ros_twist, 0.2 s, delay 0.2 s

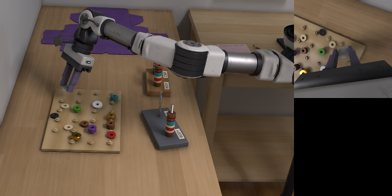R 943 22 62, 30 29 -91, 70 -71 0, 31. Base. Camera 570 1344 866, 7 -85 -52, -99 -12 6

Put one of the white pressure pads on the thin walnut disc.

twist: {linear: {x: -0.180, y: 0.088, z: 0.103}, angular: {x: 0.00, y: 0.02, z: -0.21}}
gripper: {position: 0.025}
cmd_vel: {linear: {x: 0.000, y: 0.000}, angular: {z: 0.00}}
